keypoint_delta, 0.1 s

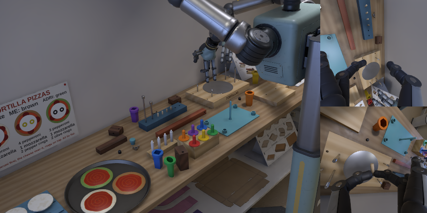R 343 745 1891, -8 90 -44, -31 -44 -84, 2, tips 0 -12 129, 23 91 139, 0 8 131, -23 84 142. L 153 655 1640, -32 84 43, -42 -54 73, 48, tips 0 41 145, 23 -103 129, 0 -25 147, -23 -103 129. Base. Camera 949, -4 47 88, 100 8 0

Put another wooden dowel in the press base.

R464500476500485469497487481t500503498i500498501m500496498r500499500 L511515520516499503495488522t500489500i500500500m500504500r500500500
